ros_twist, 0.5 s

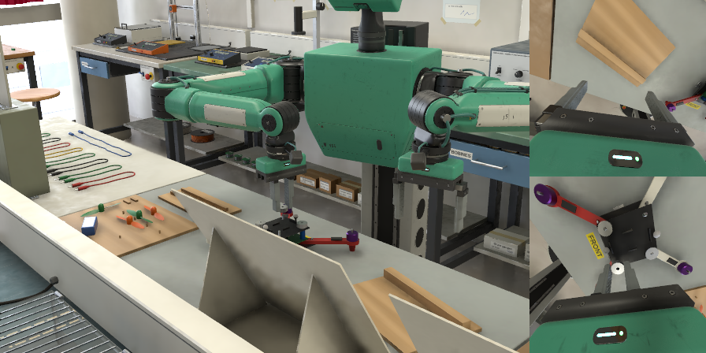R 491 -5 95, 0 0 -100, 92 -40 0, 23. L 564 384 171, 0 0 -100, -3 -100 0, 110. Base. Camera 1688 825 680, -76 -56 -33, -58 81 -4

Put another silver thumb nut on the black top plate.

right_twist: {linear: {x: 0.000, y: 0.001, z: -0.024}, angular: {x: 0.00, y: 0.00, z: 0.00}}
right_gripper: {position: 0.000}
left_twist: {linear: {x: 0.000, y: 0.000, z: 0.000}, angular: {x: 0.00, y: 0.00, z: 0.00}}
left_gripper: {position: 0.110}
cmd_vel: {linear: {x: 0.000, y: 0.000}, angular: {z: 0.000}}
